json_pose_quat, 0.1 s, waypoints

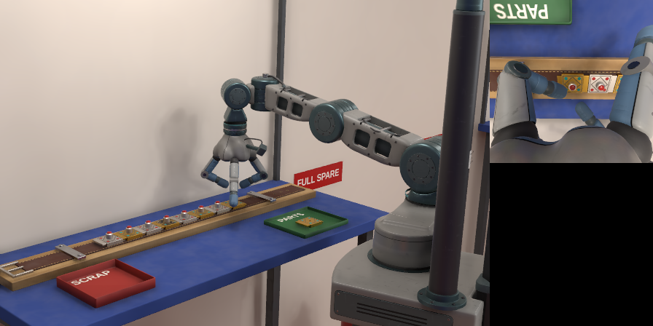R 583 -210 59, 0 0 -100, 88 47 0, 26, tips 0 -22 127, 124 0 138, 0 23 127, -124 0 138. Base. Camera -378 1567 703, 45 -85 -27, -88 -47 2
{"arm": {"position": [0.583, -0.210, 0.059], "rotation": [0.001, 0.514, 0.858, -0.003], "gripper": 0.026, "thumb": [0.000, -0.022, 0.127], "index": [0.124, 0.000, 0.138], "middle": [0.000, 0.023, 0.127], "ring": [-0.124, 0.000, 0.138]}, "base": [0.000, 0.000, 0.000]}

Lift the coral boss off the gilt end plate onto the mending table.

{"arm": {"position": [0.583, -0.210, 0.058], "rotation": [0.002, 0.509, 0.861, -0.001], "middle": [0.000, 0.022, 0.127]}}
